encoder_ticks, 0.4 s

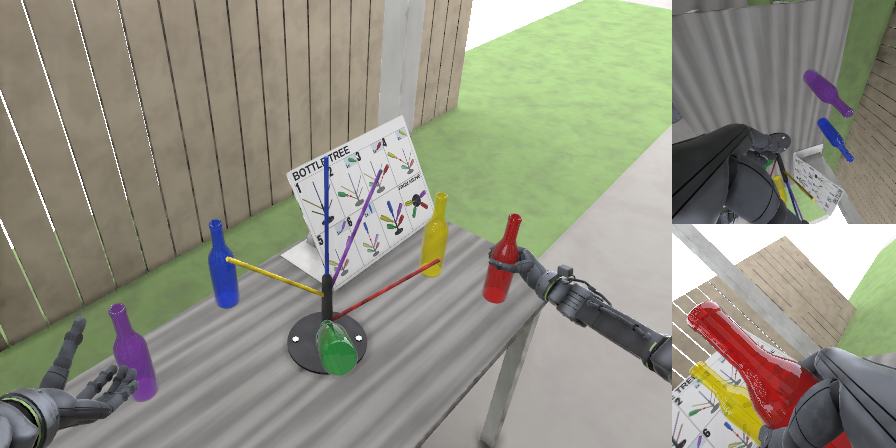R joints 4 35 10 59 -12 24 134, 557 -522 115, 88 48 0, 48 -88 0, 29, tips 14 16 103, 17 60 104, 4 56 104, -10 60 102, -23 73 92. L joints 86 51 -84 58 141 -61 118, 683 273 369, 55 -83 12, 4 17 98, 81, tips 13 10 103, 18 -89 104, 3 -90 105, -11 -90 102, -24 -88 86. Torso joints 698. Base. Camera 182 381 876, 56 -58 -60, -72 -69 1
2091,2441,2160,2720,1912,2317,3573,29,14,16,103,17,60,104,4,56,104,-10,60,102,-23,73,92,3022,2633,1095,2707,3652,1358,3390,81,13,10,103,18,-89,104,3,-90,105,-11,-90,102,-24,-88,86,698,0,0,2048

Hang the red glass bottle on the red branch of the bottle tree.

2014,2455,2208,2917,1881,2169,3517,14,17,51,91,17,39,98,4,45,100,-10,53,100,-23,70,93,3021,2634,1095,2708,3653,1359,3389,81,13,10,103,18,-89,104,3,-90,105,-11,-90,102,-24,-88,86,698,0,0,2048
